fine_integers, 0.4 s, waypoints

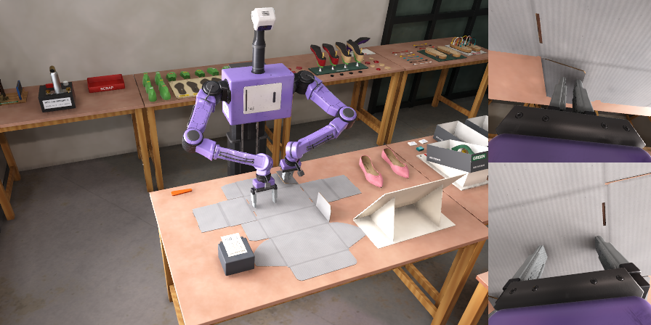R 467 -96 17, 17 1 -98, 6 -100 0, 94. L 338 69 43, -30 -1 -95, 0 -100 1, 17. Base. Camera 1868 -647 1255, -79 25 -56, 30 96 1
46692,-9640,1691,-31237,-945,-2721,9359,33798,6865,4277,30998,-11,-4715,1722,0,0,0

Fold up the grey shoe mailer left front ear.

46767,-9714,2481,-31272,-938,-2677,9400,40302,5442,5382,30565,-7319,-852,3051,5,0,-2
